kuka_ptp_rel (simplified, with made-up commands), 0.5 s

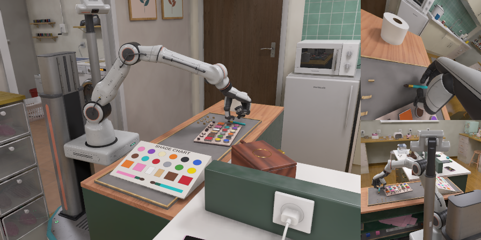R joints -16 30 79 17 49 -65, 718 289 32, 0 0 -100, 64 77 0, 7, tips 24 46 154, 25 87 157, 9 62 105, -14 57 93, -30 56 85. Torso joints 330. Base. Camera 1099 -1121 535, -42 85 -33, 90 43 -4

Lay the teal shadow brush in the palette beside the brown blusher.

PTP_REL {A1 0.20, A2 0.70, A3 -0.97, A4 0.40, A5 1.62, A6 -2.76}
